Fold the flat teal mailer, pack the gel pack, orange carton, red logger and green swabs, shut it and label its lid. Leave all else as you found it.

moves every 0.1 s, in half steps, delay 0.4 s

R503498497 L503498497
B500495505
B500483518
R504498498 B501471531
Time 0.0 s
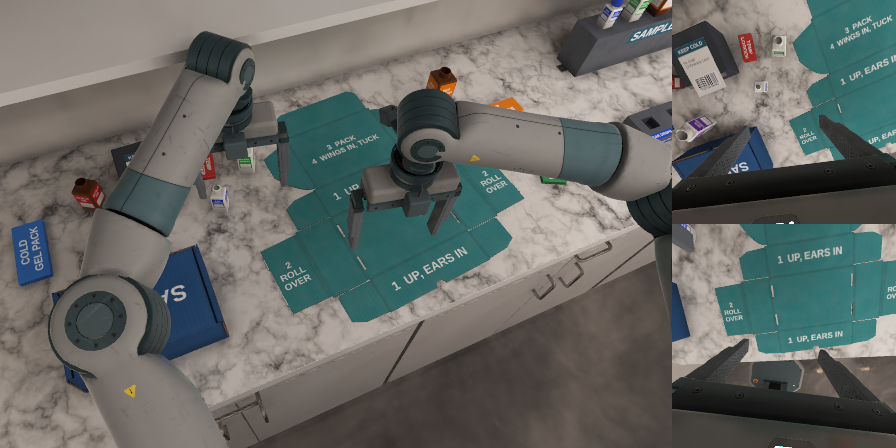C559 R535678350500600500597500522128e618620335 L471678373500600500597500523128e449629292

B501467534
B500476523
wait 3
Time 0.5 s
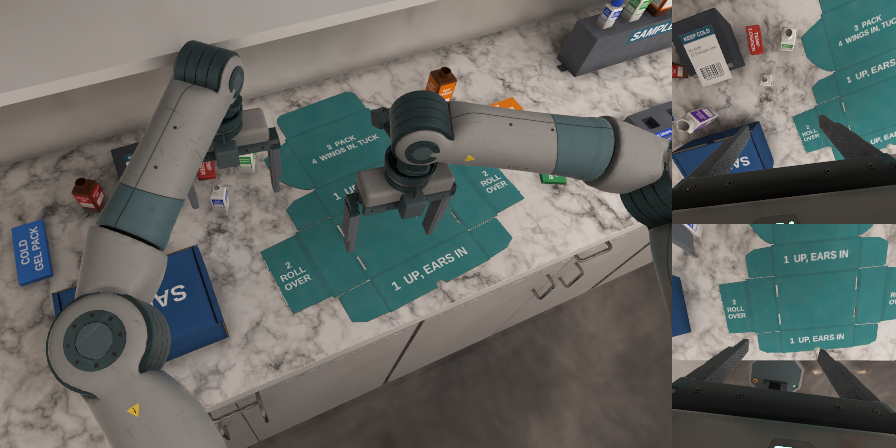C559 R533678349500600500596500529128e618620339 L468678368500600500596500529128e451629288

hold
hold
hold
hold
hold
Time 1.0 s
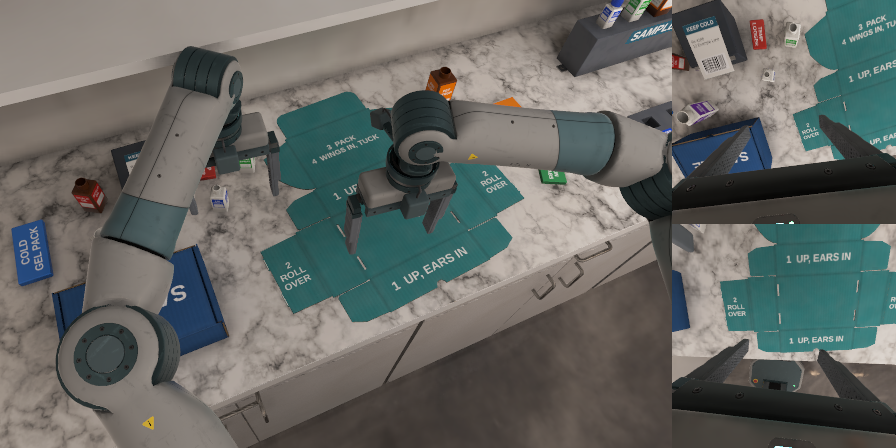C559 R533678349500600500595500531128e618620342 L467678366500600500595500531128e454629284

hold
R507504498483516507460 L509504492512498505460
R514508499468534512460 L522512490522498508460
R519510503454546519460 L538526493533494513460
R520508504449552519462 L551542502539492513500
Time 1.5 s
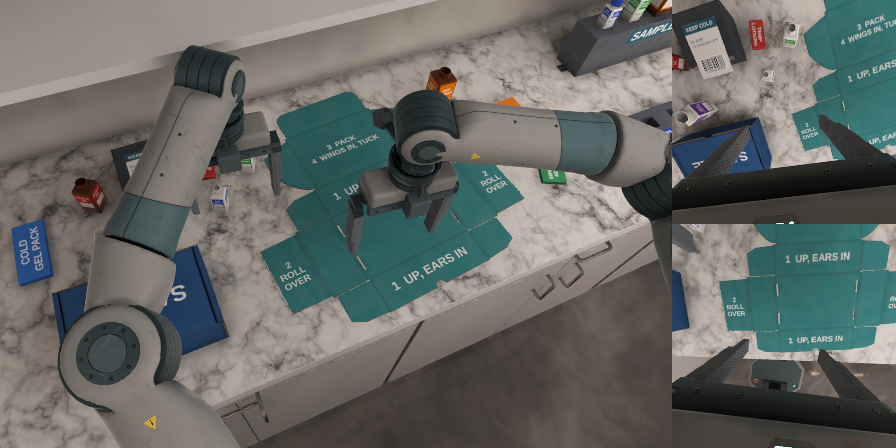C559 R534678350500600500595500531128e618620342 L468678367500600500595500531128e454629284

R519508506449552519500 L565564523536488508460
R516508506447552518500 L574582540528486501461
R513506509447552518500 L579594556517484496500e534552546
R512506511446552516500 L582600564505484491500e557552563
R511504512446552516500 L582602567499484489500
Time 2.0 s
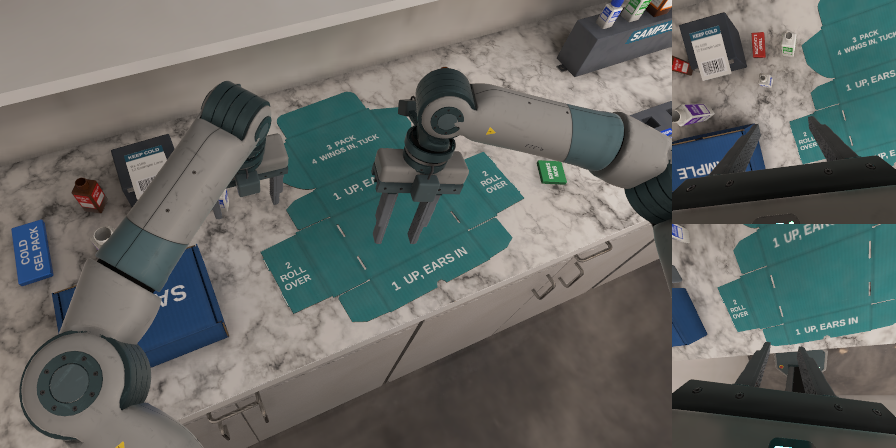C559 R536679350488597477599513505050e625627345 L473683366492598518594501535080e446632278

R511502515446552516500 L575596563495484488500
R508500518447552515500 L554570545497488492500
R507500519446552514500
R506500521446552514500e559564496
R504498522446552514500
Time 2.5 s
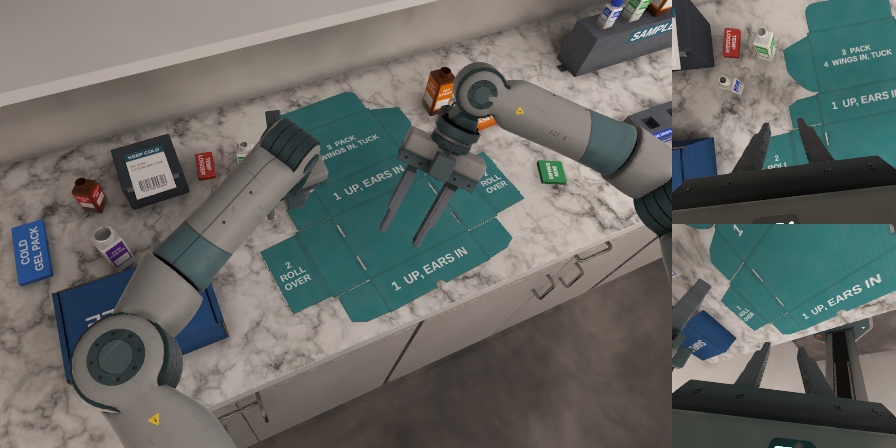C559 R538681352464580452591518463050e637641348 L489702378493597525589495545050e451642285

R503498527446552514500
R505498531445552511500 L501498498500500500500
R505500534444550509500
R505500537444550509500
R504500538443550511500
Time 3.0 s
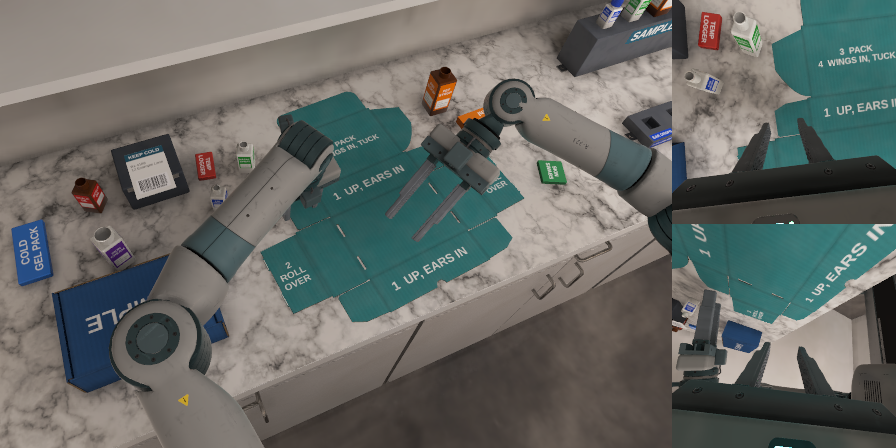C559 R540681357438555444569505428050e651654348 L494709383495597523587493549050e458647291

R504500541441550510500
R507500543441548510500
R509500545442548508500
R507502546441548507500e548534476
R509506548441548507500e545530476
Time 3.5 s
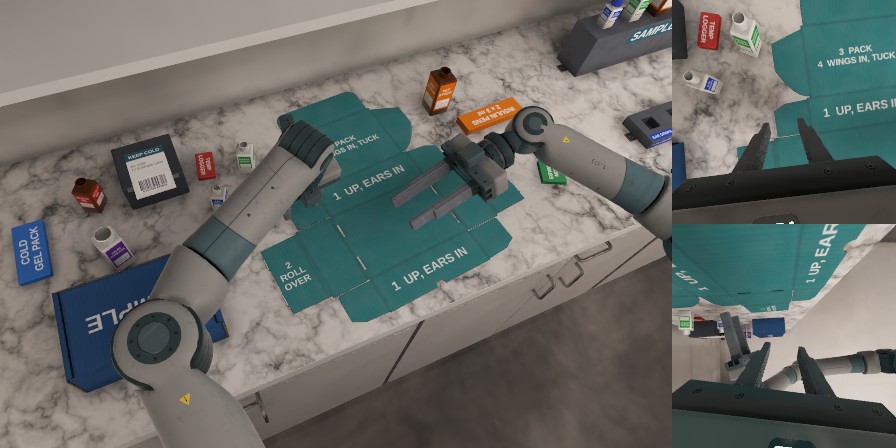C559 R540681365416529454540476412050e664666344 L494709383495597523587493549050e458647291

R510508549441546507500
R511510552441546507500
R512510553439546505500
R512512553438546507500
R512512553440546508500
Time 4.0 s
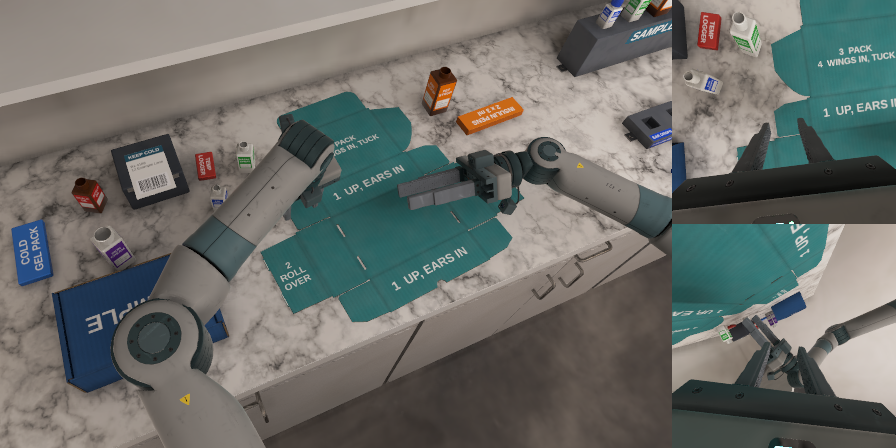C559 R542682375402508480511438423050e677675338 L494709383495597523587493549050e458647291

R512514553440546508500
R515514556440546508500
R515514556440546508500
R515516556440544508500
R518516556441544510500
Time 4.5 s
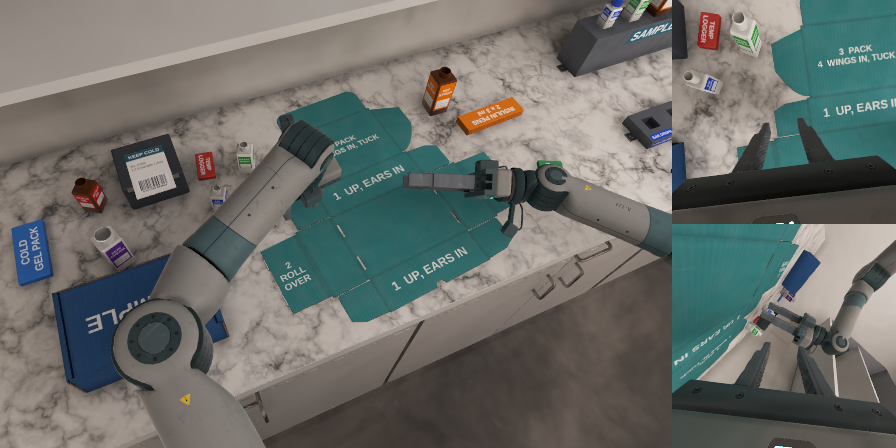C559 R544685386400502507495413452050e682678334 L494709383495597523587493549050e458647291

R519516557440546511500
R519516554440546511500
R519516554441546510500
R518518553441546510500
R519520551440546508500
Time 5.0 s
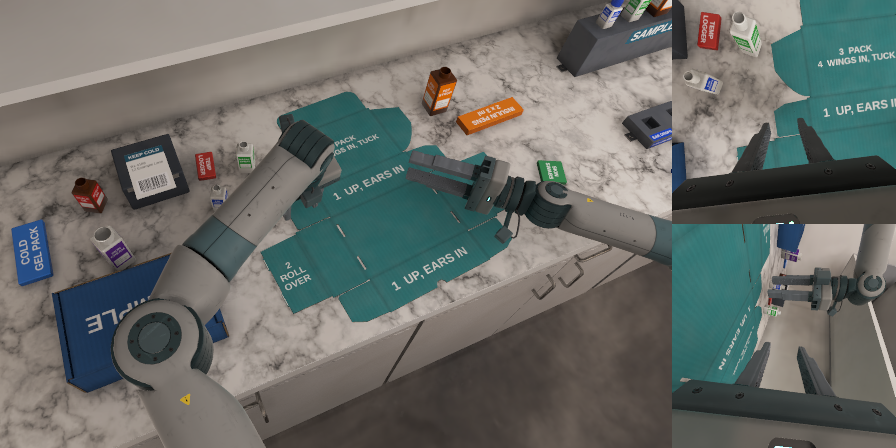C559 R548688398407505536493400495050e685678333 L494709383495597523587493549050e458647291

R520524547440546508500
R521524545439548505500
R524526542441548504500
R525526541442548502500
R527528537442548502500
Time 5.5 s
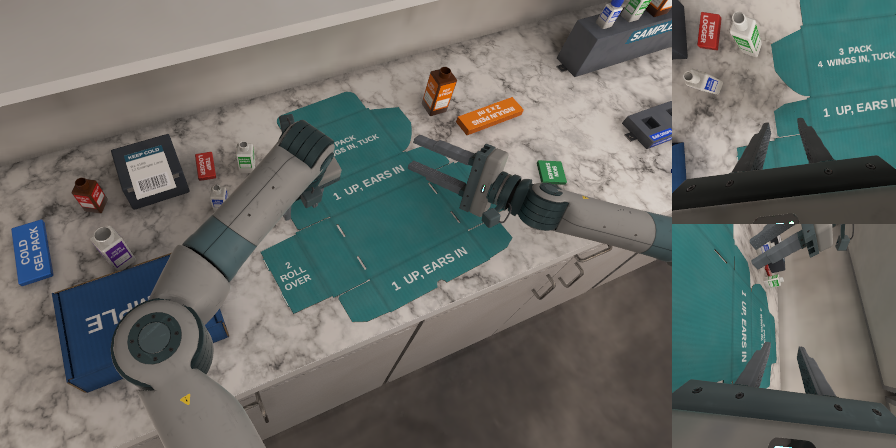C559 R552693410424522561507409541050e682673336 L494709383495597523587493549050e458647291

R529530533442550500500
R529528531442550500500
R529528528442550500500
R529526525442550500500
R528524522442550500500
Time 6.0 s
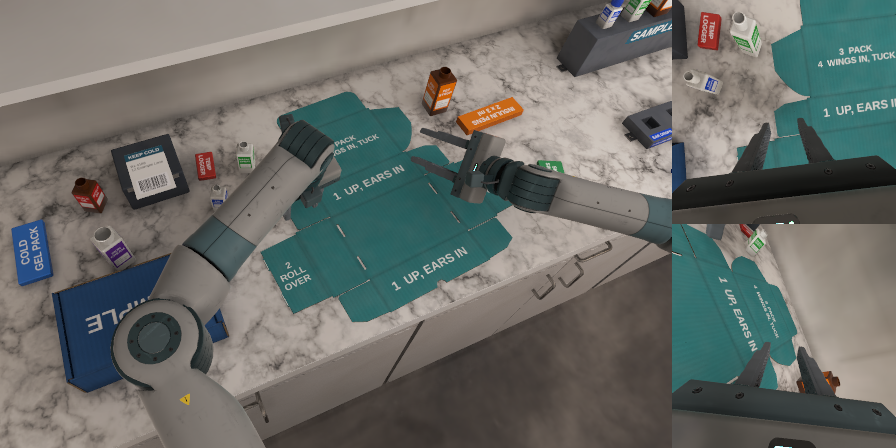C559 R557698418443545569526431567050e675668340 L494709383495597523587493549050e458647291

R530520518442550500500
R529516515442550502500
R528514511442548502500
R529514507442548502500
R527510502441548504500
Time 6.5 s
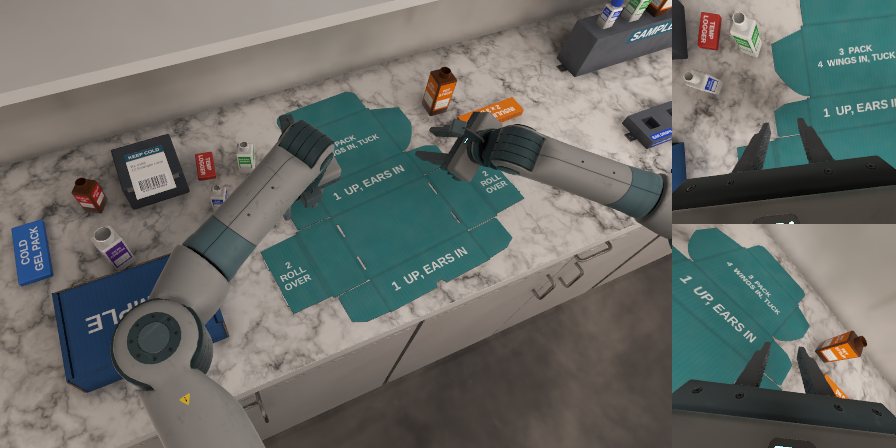C559 R563705425466572560552461576050e663661345 L494709383495597523587493549050e458647291

R530512497439548505500
R528510492444544507500
R521506492461532505500
R511502494479518503500
hold
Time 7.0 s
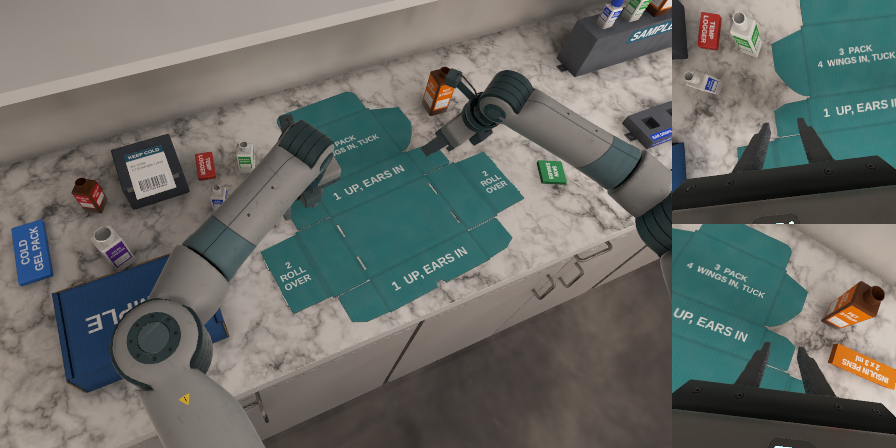C559 R569708427481592534577492563050e647657348 L494709383495597523587493549050e458647291

hold
hold
L500498497
hold
R501498496
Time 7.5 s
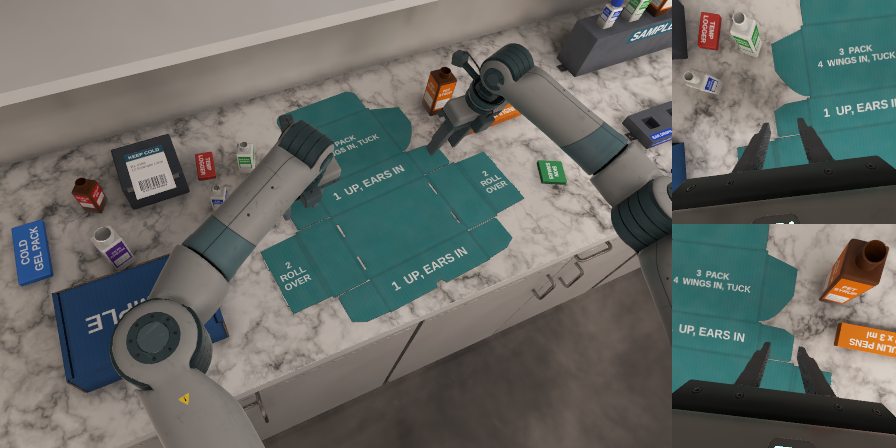C559 R572709427483597516587507549050e636655349 L494709383495597523587493549050e458647291

R502496494 L501496496
R502496494
hold
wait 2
R500518497 L501520498
R498540499500498500500 L502540501
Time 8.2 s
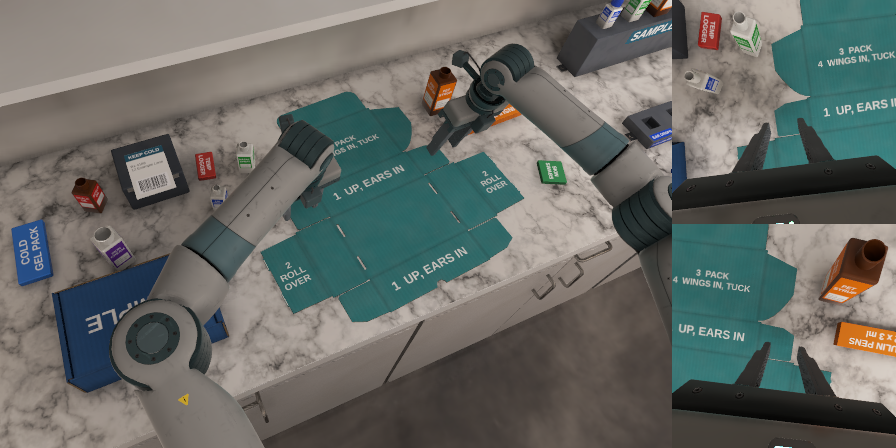C559 R572709426483597516587507549050e636655349 L494709383495597523587493549050e458647291

R498552499 L502552501498500499500
R498548499 L502548501
R500532497 L501532498
hold
hold
hold
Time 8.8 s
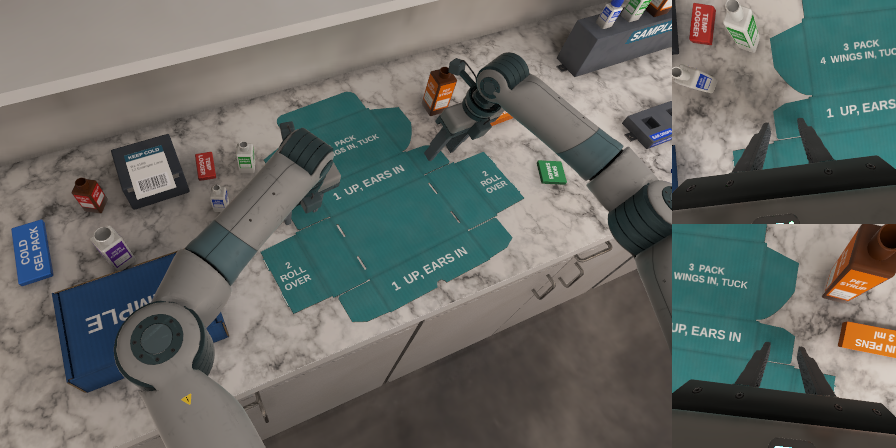C559 R572715427483597516587507549050e636657349 L494715383495597523587493549050e458650292

R489502491 L510502504
R481500486 L520500507
R479498484 L522498508
R484496488 L517496507
R488486492 L510486504
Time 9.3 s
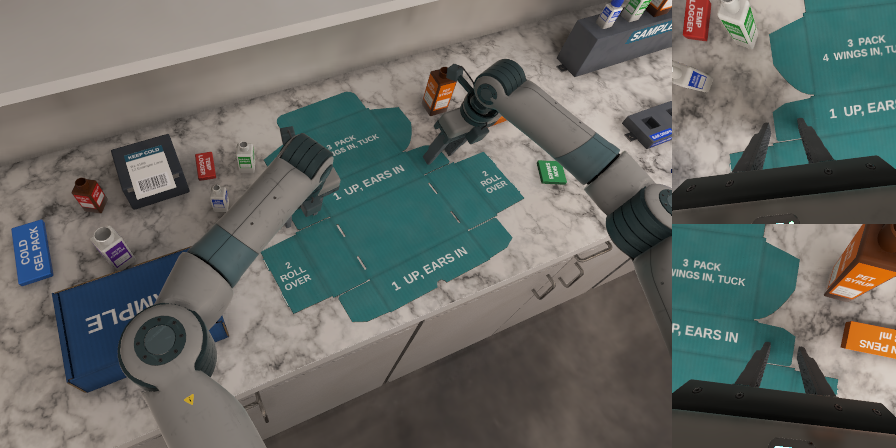C559 R572717427483597517587506549050e636659349 L494717383495597523587493549051e459652292

R487474491 L512472505503500497500e509488505
R485460490498500506500 L514460505505500494500e503482500
R482454487495500509500e486476501 L517454505506500490500e498482499
R479454484492498512500 L522454506508500488500
R475456483492498515500 L525456508509500487500
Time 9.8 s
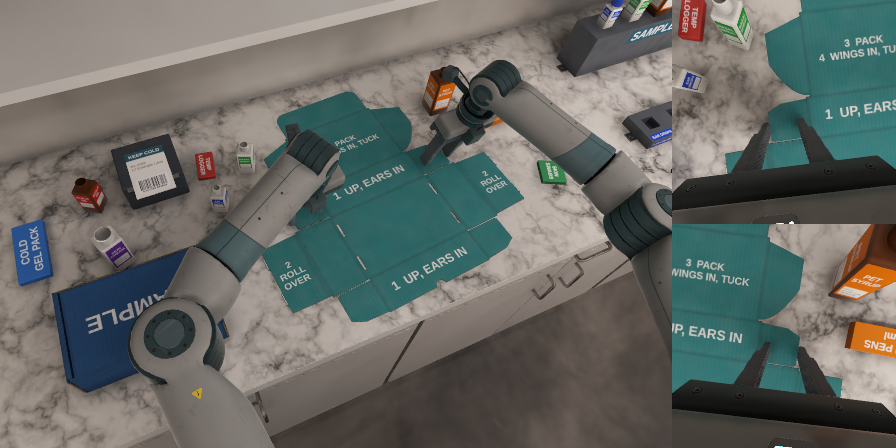C559 R570717426484597517587506549051e635659349 L496717385494597522587494549052e461652294

R470460482492498515500 L528458511509500487500
R475468483492500515500 L526466510508500485500
R491484492 L510484501
R512506505 L488506489
R528530514 L470530479
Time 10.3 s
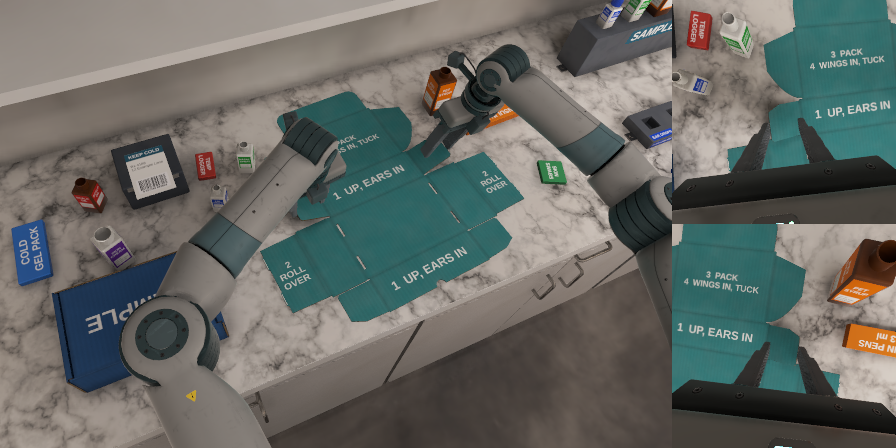C559 R568708425480597514587511549051e635655349 L498708386498597525586489549052e460647293

R535544518 L464542477
R532548512 L467548479
R519546506 L483548486
R498534493 L504534498
R481518486 L522518508e521510518
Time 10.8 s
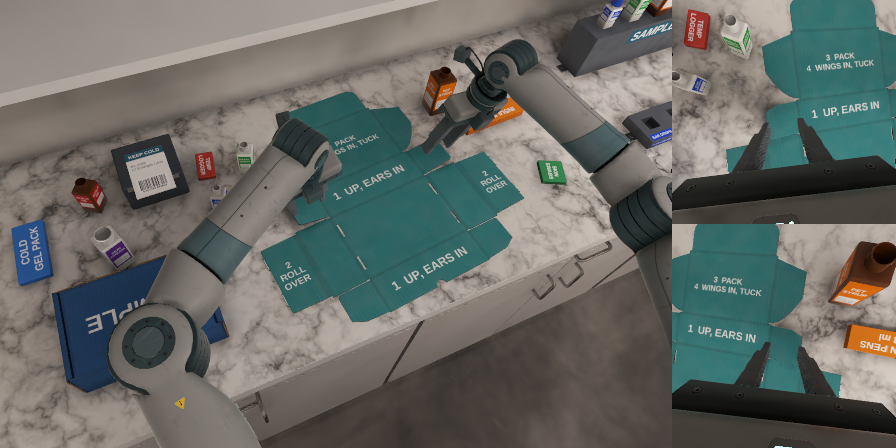C559 R569708425475596511586517549050e635655349 L497708385503596527586483549050e457648291

R478502486 L525502511e525502520
R482490487 L517490507e521494516
R488474489 L512474505e516490512
R485458487 L514458505e519478514
R478448483 L523448510
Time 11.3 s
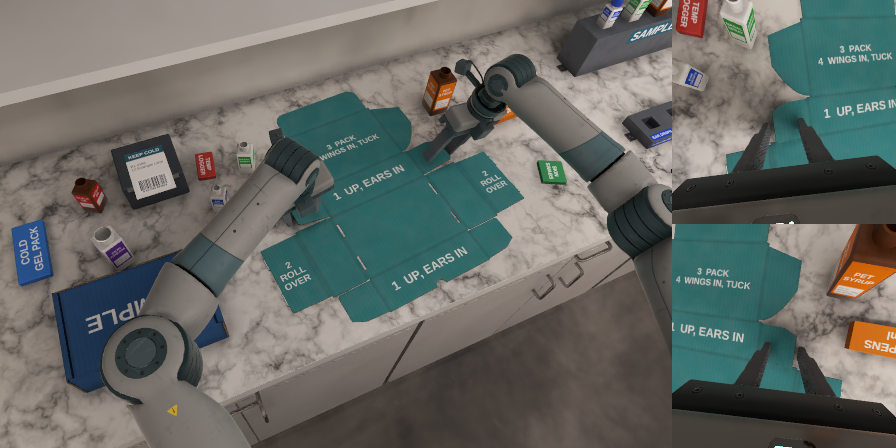C559 R570716426474596511586517548050e637660349 L496716384504596527586483549050e454653288

R473448482 L528448511
R478462483 L523462510
hold
hold
R498494496
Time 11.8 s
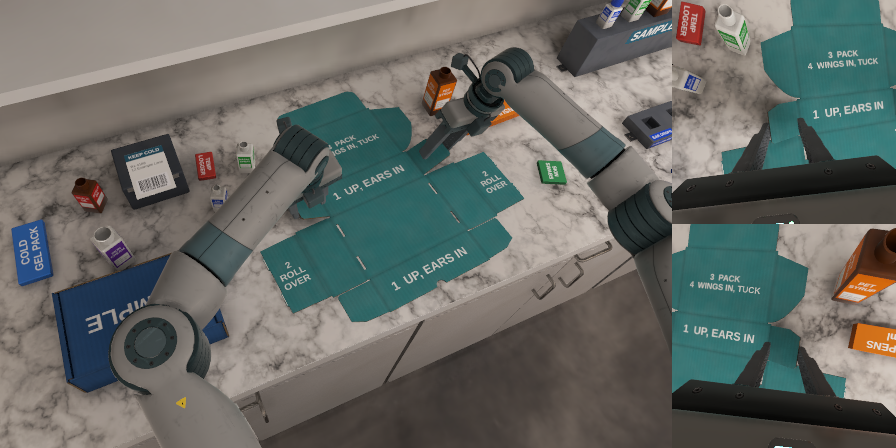C559 R567710424475596512586517548050e636657349 L499710386504596527586483549051e457650291

hold
hold
hold
R488486489
R475474483
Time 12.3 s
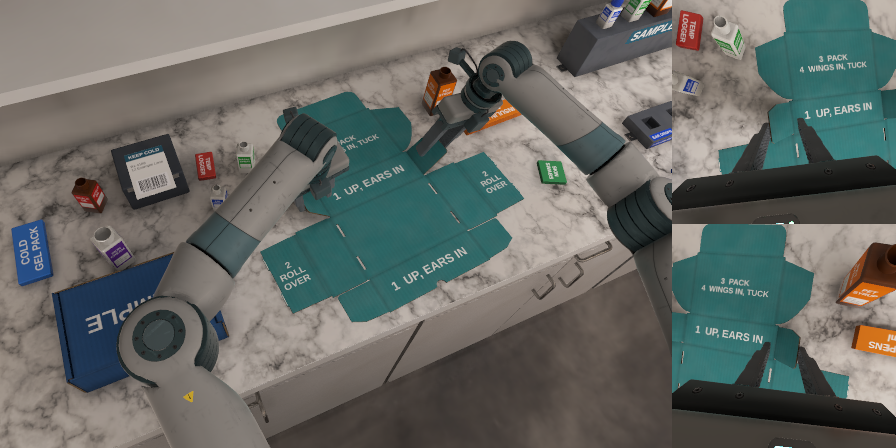C559 R565706423474596511586517548050e635655349 L501706387504596527586483549050e460647292

R461468474e472480499 Le506506505
R456472472
R456488472
R460506473
R463520476499500502500
R464526477497500503500 L503496500
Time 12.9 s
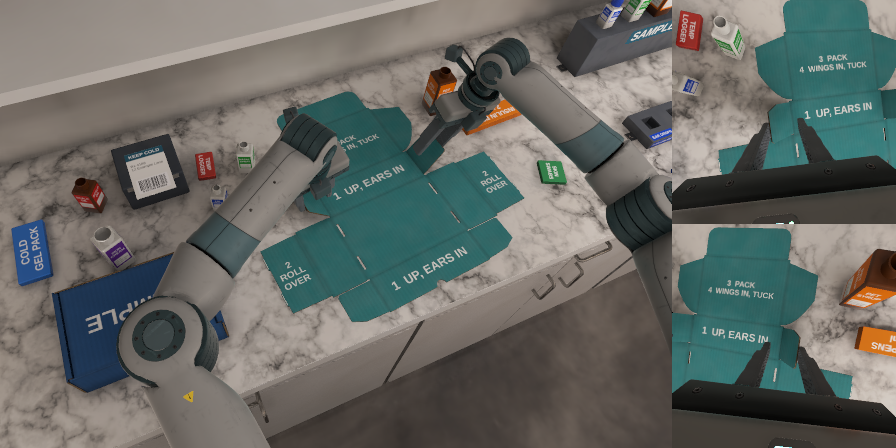C559 R561703421474596511586517548050e633653349 L501706387504596528586483549050e460648292

R463524476498500506500 L513486506
R463522476496500507500 L526476512
R464526477495500509500 L540470519
R469532478495500509500 L545472521
R476540482496500507500 L546488524
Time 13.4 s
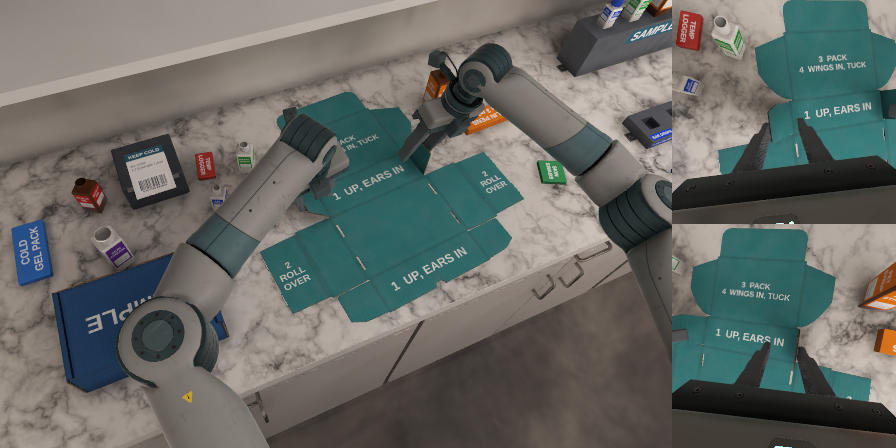C559 R553704416474596511586518548050e630654349 L501706387504596528586483549050e460648292

R485542487 L541506523
R491532492 L538518520501500498500
L538524517503500497500
L538524517505500494500
L538524517507500492500e525518517
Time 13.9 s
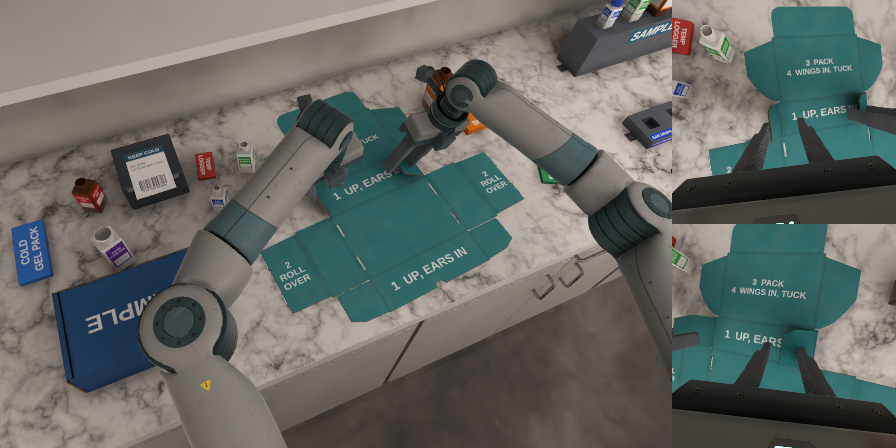C559 R546711412469595508585523548050e628659348 L508702391504596527586483549050e467645297

Re492496501 L535528518505500491500
L532532518505500491500
L525536514
L519538509
L510528504
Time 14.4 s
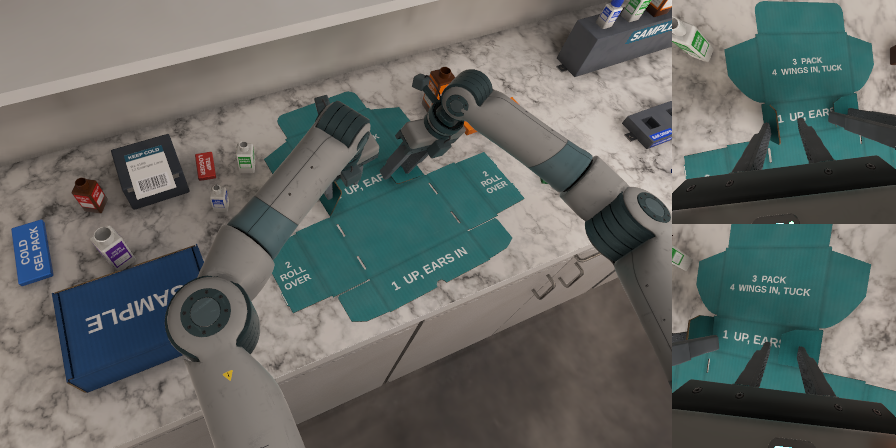C559 R545714412469595508585524548050e628662348 L516706395506596529585480549050e472648300

R500500497 L503514500
R506488500 L495492496
R510474504 L488474492
R517464507501500498500 L482464487499500502500
R523460510504500495500 L478464483499500504500
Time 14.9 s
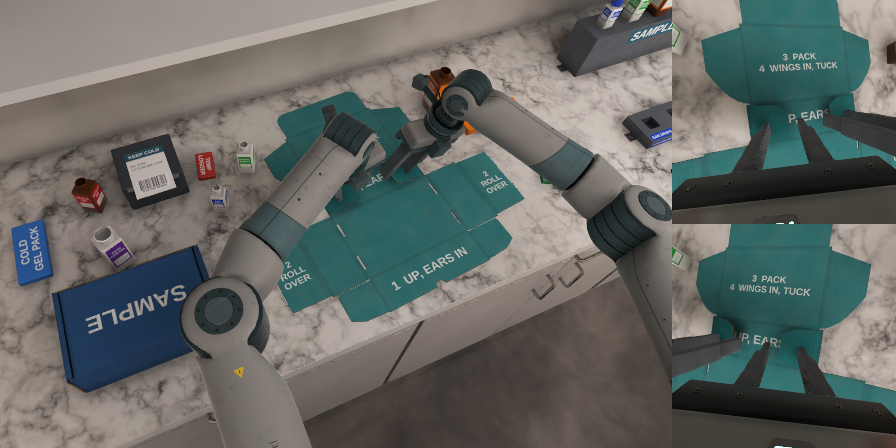C559 R545714412469595508585524548050e629660348 L521713398509595531584476548050e475653301

R531460514504500493500 L470464479496500507500
R541462517505500491500 L463464473495500509500
R559470514506500490500 L453470456492500512500
R578478505508500488500 L452478434492500512500e457480476
R586488472506500490500 L476488409e441482464
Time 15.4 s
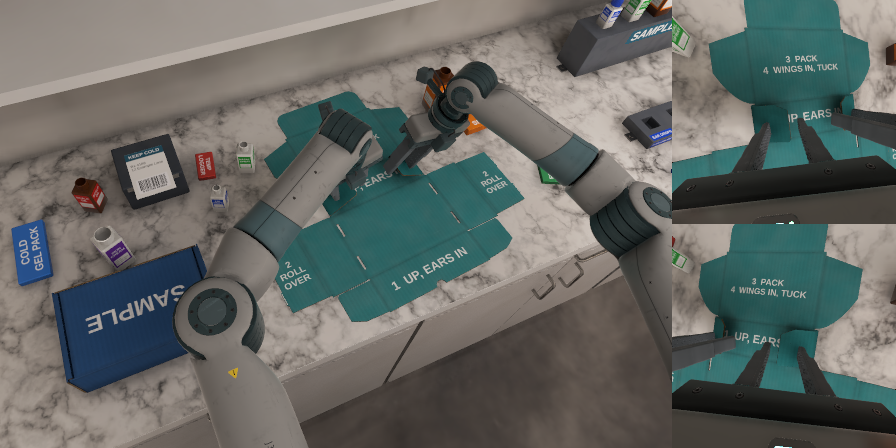C559 R547710413469595509585523548050e629658348 L518710397509595531584477548050e473651300

R588496436 L507496392496500505500
R586502411500498494500 L529502379496502502500
R590506403497498495500e616516482 L535506372493502502500
R593508403495498493500e609510479 L532508369490502502500
R597512404494500492500e609506473 L529512366489500501500
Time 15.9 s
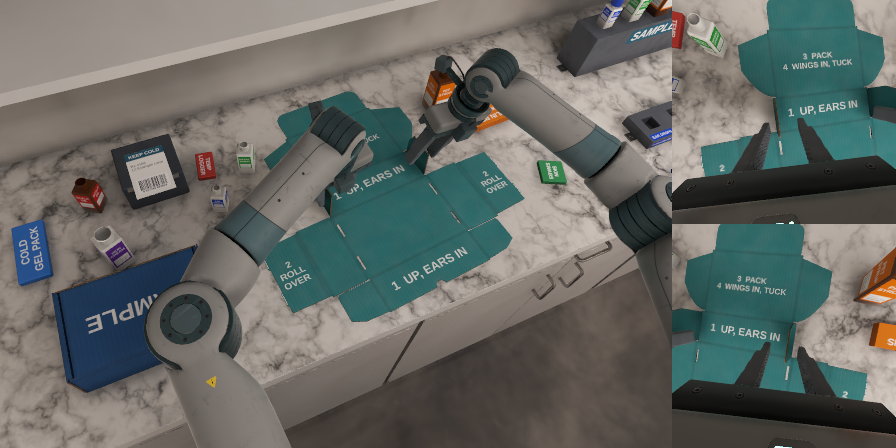C559 R559705415476596513586515549050e637655349 L510705388502596527586485549050e465646296

R599512406494500492500 L525512365489500501500
R600512407494500489500 L524512364489500501500
R600510407494498489500 L524510364489502501500e471498475
R596510411494498489500 L523512371489502501500
R569506436 L516508405
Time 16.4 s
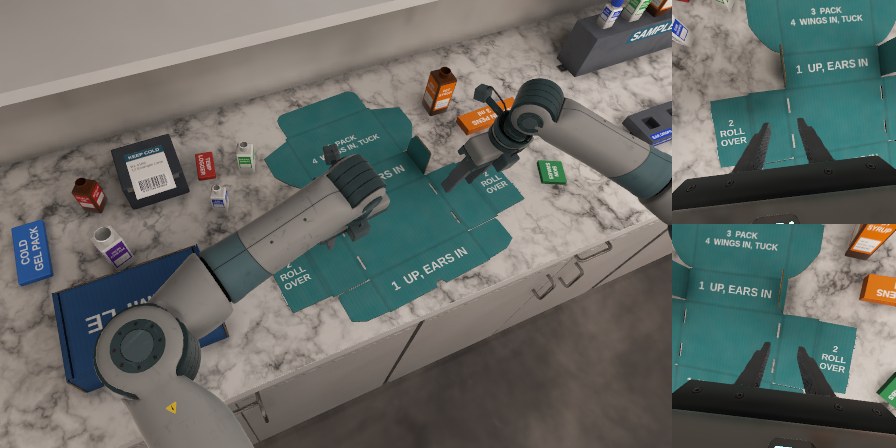C559 R578706397480597513586511549050e663657345 L516706363500597523587488549050e454645288

R539504462 L509504447493500502500
hold
hold
L500500497498500499500
hold
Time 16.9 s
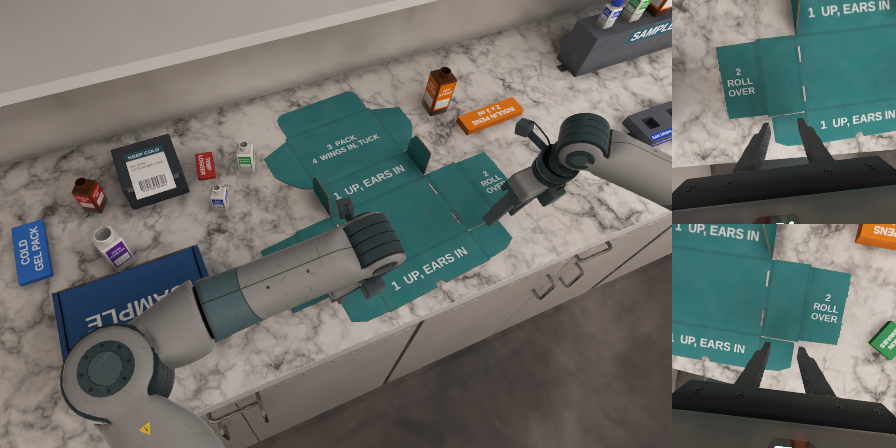C559 R598708380487599510587507549050e682658338 L521708337500598517587492549050e448645282

hold
hold
R497496497
hold
hold
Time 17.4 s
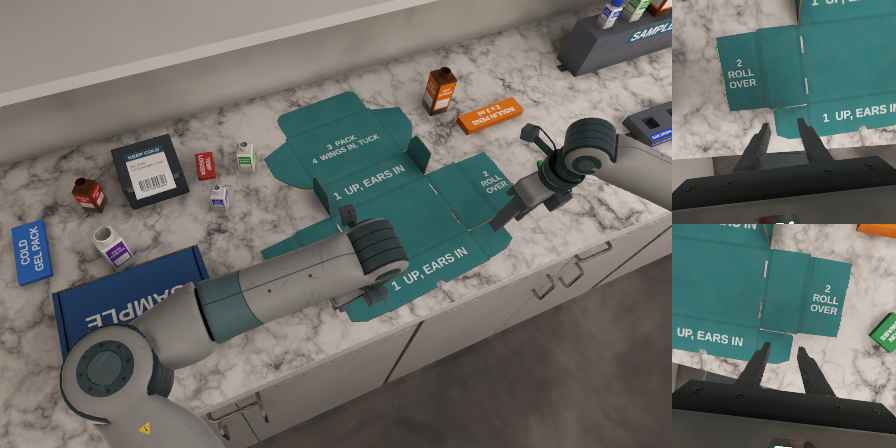C559 R599709379487599509587507549050e683658337 L521709335499599515587493549050e448644283

hold
R497520495500502500500 L498520499
R495542493 L496540499
R495554493 L496554499500502500500
R495548496502502501500 L496550499
R497532497 L498534499
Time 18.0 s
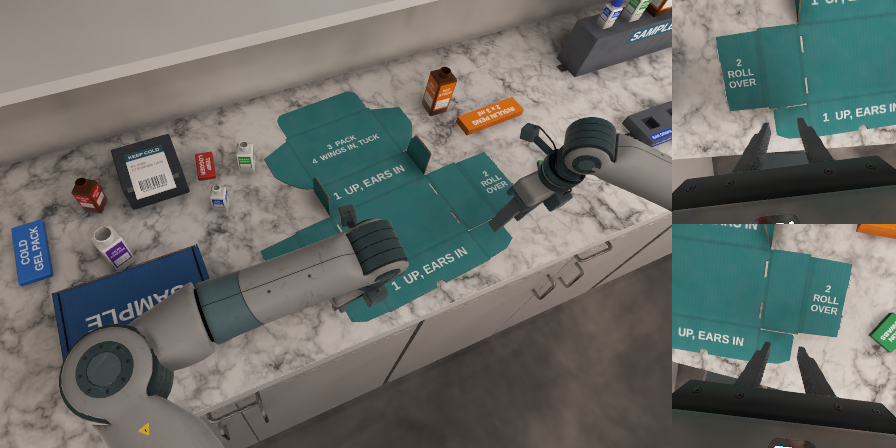C559 R599709378487599509587507549050e683658337 L521709335499599515587493549050e448645283

R500516497
L500504497
hold
hold
R492502491 L514502502
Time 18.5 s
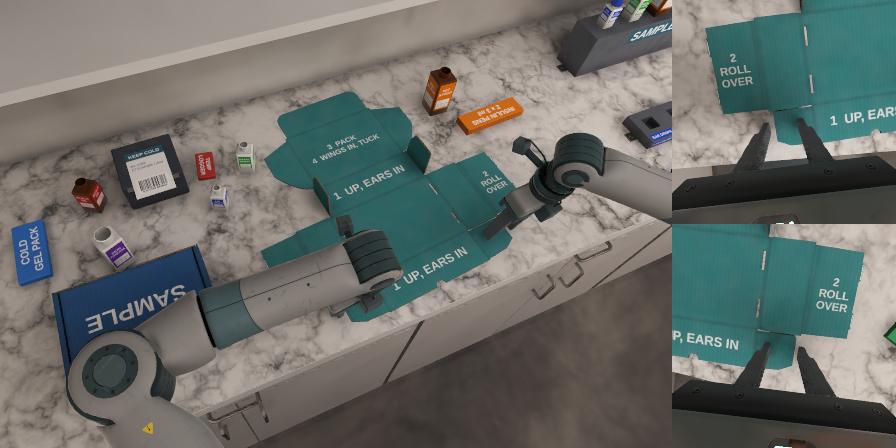C559 R598717378487599509587507548050e684663336 L521717335500599515587493548050e447650283

R485500487 L524500505
R485500484 L527498505
R486496488 L520496504
R489486491 L511486502
R488474489497498503500 L511472502504498495500
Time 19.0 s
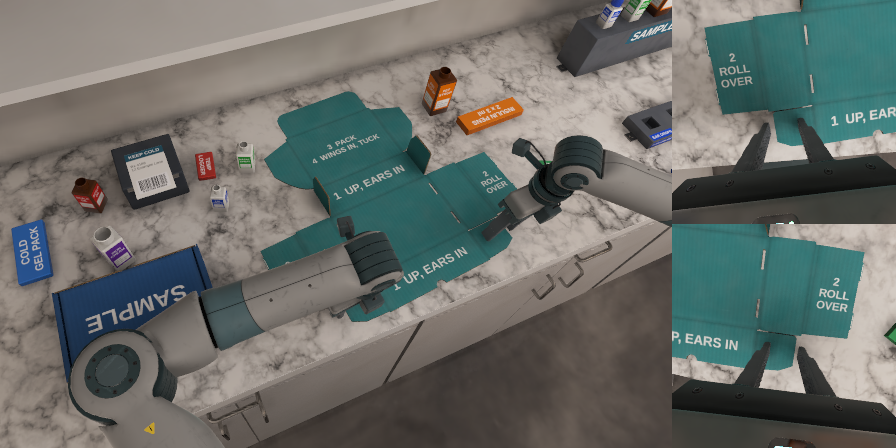C559 R598717378488599510588506548050e684663337 L521718335499599515587494548051e448650283

R484462488496498507500 L514460505505500494500
R482456487494498510500 L516456506506500490500
R478456486494500513500 L519456509508500488500
R476458485492500515500 L523456510508500485500e489486491
R472462483492500515500 L526460512509500484500
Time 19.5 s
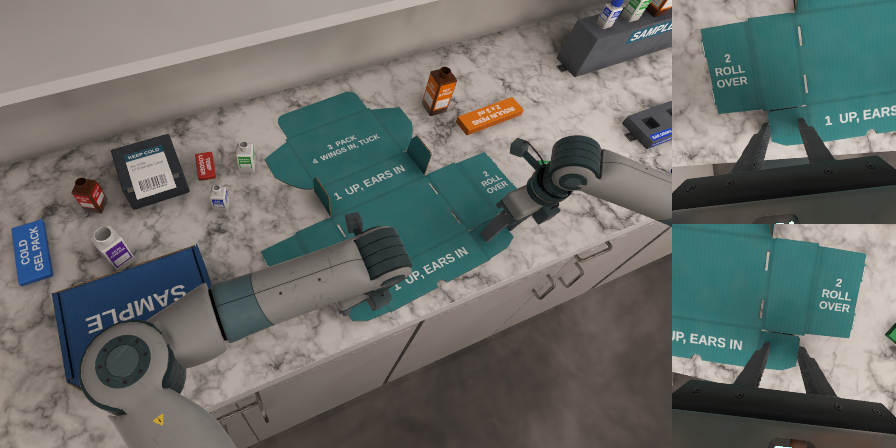C559 R597716377488599510588506548052e683662337 L524716336498599515587494549052e450649285

R473466482491498513500 L525466511508500485500
R491484492 L507484501508500488500
R512506505 L487506491
R529530515498500506500 L469530481
R535544518 L462542477
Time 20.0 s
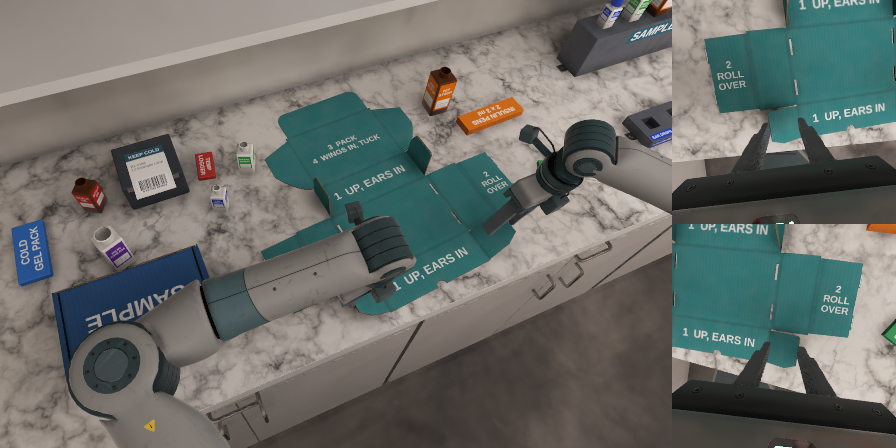C559 R595707375482598507587513548051e683659337 L526707337504598518587488548052e449645284

R531550514e523522486 L469548481
R516548506e512516492 L482548487
R495534496 L503536500
R481518489 L519520509
R478502486 L523502510
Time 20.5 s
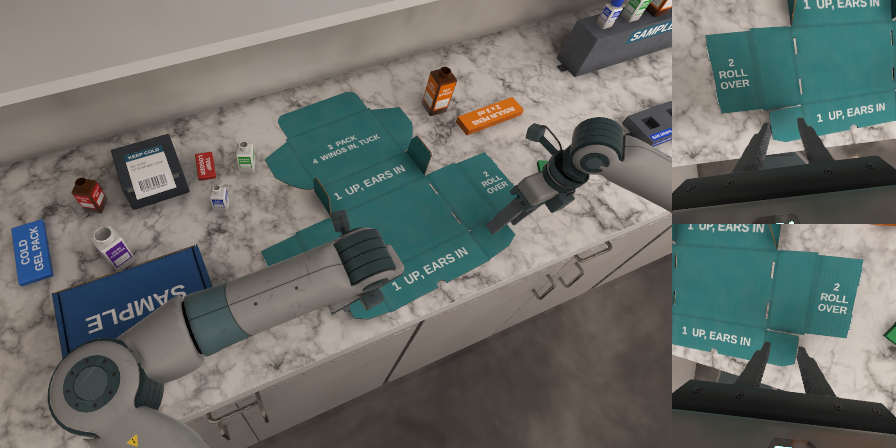C559 R598710377478598504586517548050e686661335 L523710335508597521586483548050e444648279

R484492488 L517492507
R486474488 L513474506
R484458488 L513458506
R476448485 L522448508e520466517
R472450483 L526448512
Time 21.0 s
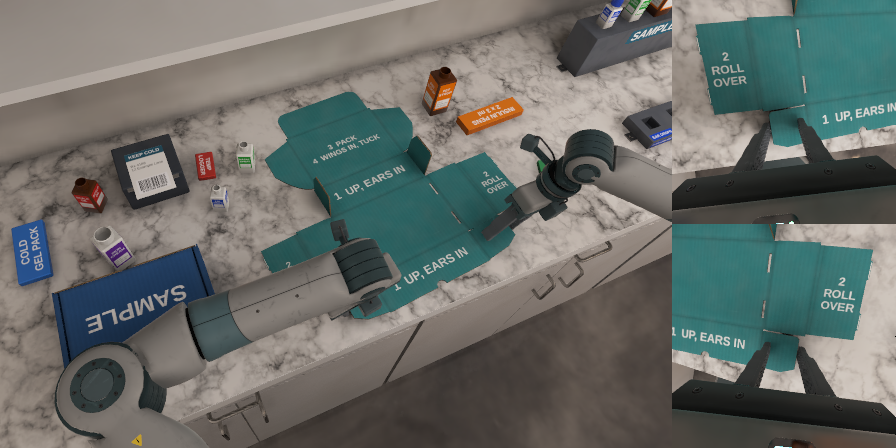C559 R597716376478597504586517548050e687663335 L524716336508597521586483547050e444653279

R478462486 L522462508
R487478491
hold
L501496498
hold
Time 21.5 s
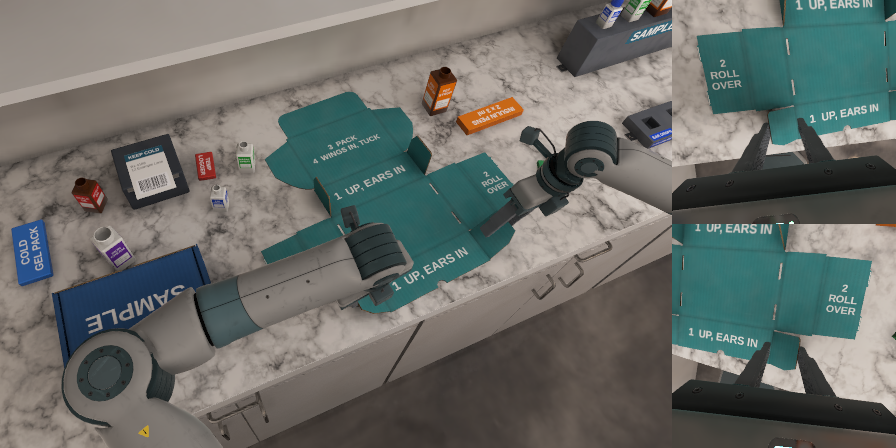C559 R593708374478597504586517548050e683659337 L528707338508598521586483548050e448647283

hold
hold
hold
R497498497
hold
hold
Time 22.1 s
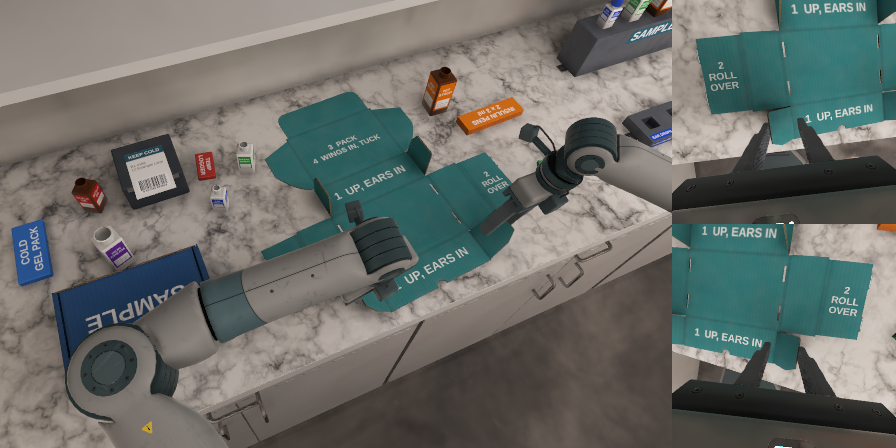C559 R592707374478597504586517548050e683659337 L529706339508597521586483548050e449646283

hold
R487486491
R472476483
R460468476
R454472473
R457490473
R459506474
R462520477499500502500
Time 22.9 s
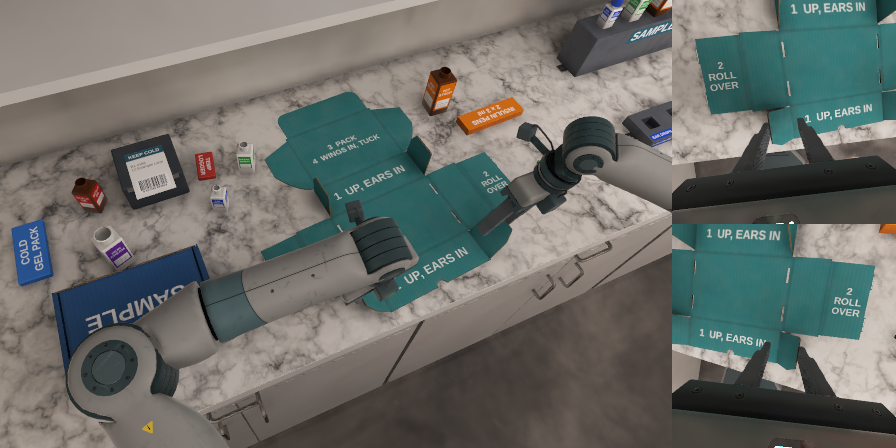C559 R590704373478597504586518548050e682659338 L529706339508597521586483548050e449646283

R462524477497500503500 L503496500
R462524477498500506500 L513486506
R463524476496500507500 L526476512
R464526477495500509500 L538470517
R467532479495500509500 L544474523
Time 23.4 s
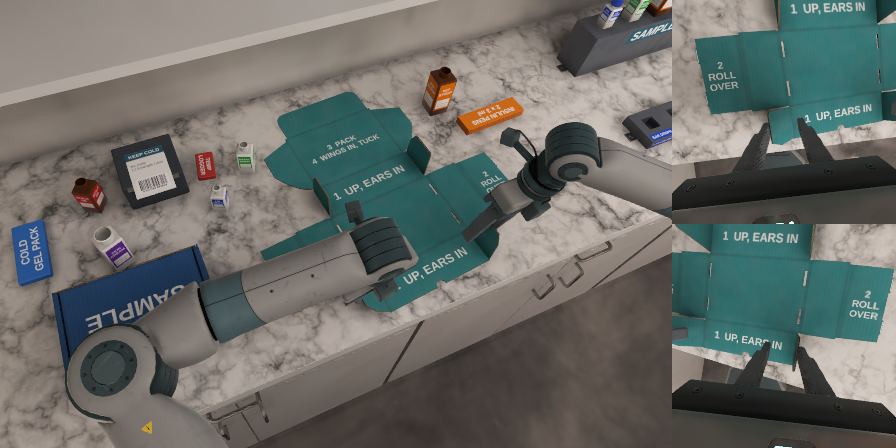C559 R581704368478597504586518548050e676658341 L528706338508597521586483548050e449646283

R475538483 L544488523
R481542489 L540506521
R488532492 L537518519501500498500
L537524519501500496500
L537524519502500494500
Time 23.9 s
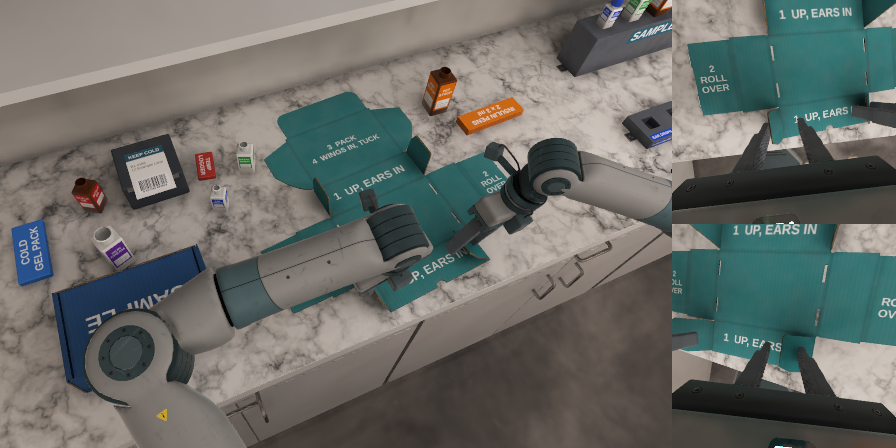C559 R574710364473596501585523547050e672662341 L534702342508597521586483548050e453644287

L537524519504500493500
L535528518505500491500
L532532515505500491500
L526538512e508530507
L519538509e506526505
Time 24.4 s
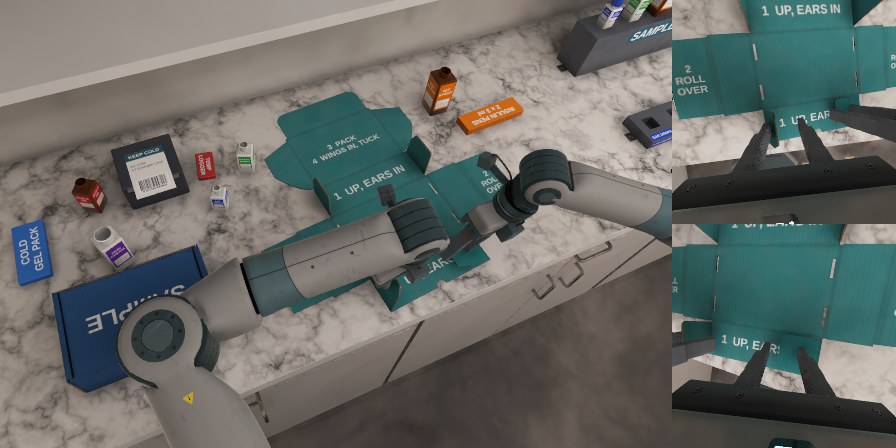C559 R572714363473596501585524547050e672666341 L542706346510597521586481547050e460646292

L510528504e503518503
R498500496 L503512500501500498500e500508500
R503486500e506490500 L494490495
R510472504 L487472491
R519460509501500498500 L479462487500498503500
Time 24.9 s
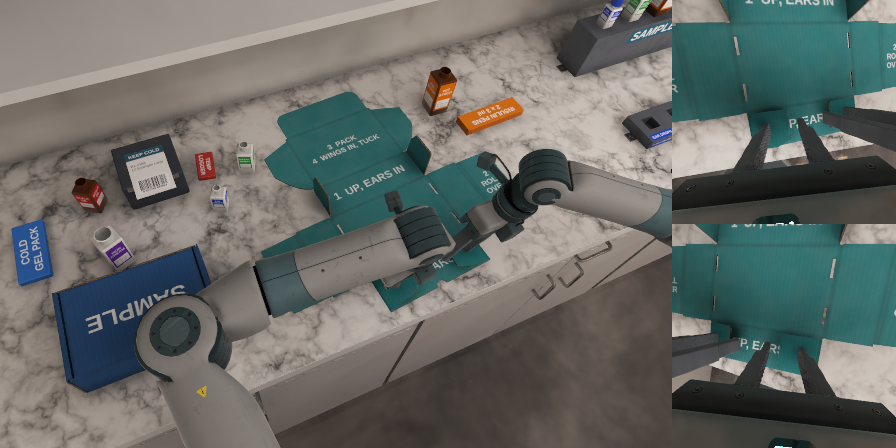C559 R572714363473596501585523547050e671666342 L548714349514596523585476547050e463652295

R526458512504500495500 L472460483498500506500
R540460519505500491500 L460462476495500509500
R550464531506500490500 L444466473492500512500
R546472556506500487500 L424474489494500513500
R532482581506500490500 L410484514494500510500
